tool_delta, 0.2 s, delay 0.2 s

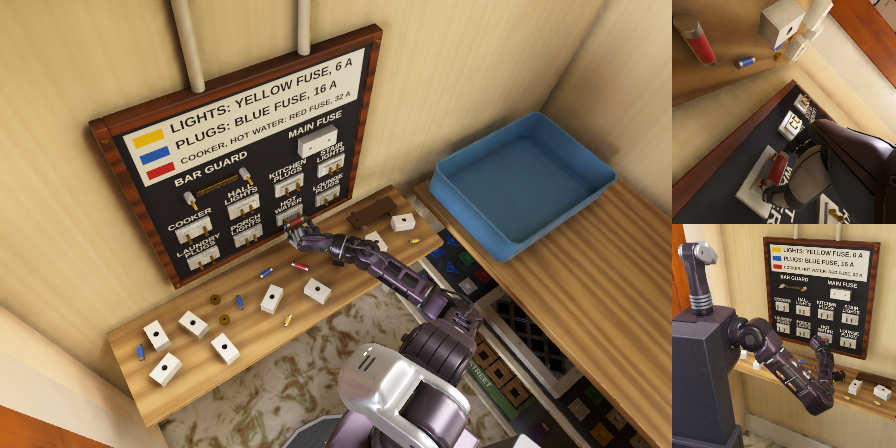R -26 951 624, -56 0 83, -83 1 -56, 28, tips 12 11 105, 12 64 105, 5 38 53, -8 35 47, -18 35 43. Base. Camera 1906, 7 83 55, 100 -8 0

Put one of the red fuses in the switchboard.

R499499512500500500485t504540486i507459481m500499501r500500500l500500500 B500500500
